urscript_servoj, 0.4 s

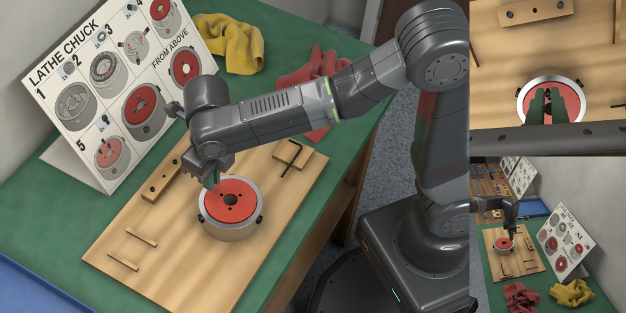R joints 17 24 84 0 72 -138, 479 -198 100, 0 0 -100, -86 -52 0, 9. Torso joints 347. Camera 715 489 1147, -23 -55 -80, -92 39 -1
servoj([0.2999, 0.4179, 1.4594, -0.0014, 1.2614, -2.4117])
rq_move(235)
set_torso([0.347])

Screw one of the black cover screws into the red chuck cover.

servoj([0.2701, 0.3808, 1.5192, -0.0033, 1.2375, -2.8847])
rq_move(254)
